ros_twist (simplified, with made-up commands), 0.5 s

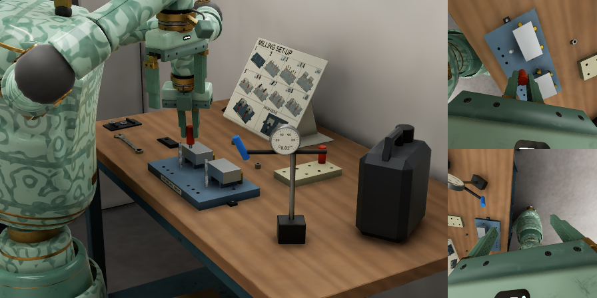R 396 -334 333, -1 1 -100, -61 -79 0, 110. L 386 35 130, 3 15 -99, 99 -12 1, 18. Base. Camera 525 -1628 716, -3 93 -35, 100 3 -1

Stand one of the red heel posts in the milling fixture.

right_twist: {linear: {x: 0.000, y: 0.000, z: 0.000}, angular: {x: 0.00, y: 0.00, z: 0.00}}
right_gripper: {position: 0.110}
left_twist: {linear: {x: -0.101, y: 0.044, z: -0.103}, angular: {x: -0.01, y: 0.00, z: -0.21}}
left_gripper: {position: 0.000}
cmd_vel: {linear: {x: 0.000, y: 0.000}, angular: {z: 0.000}}
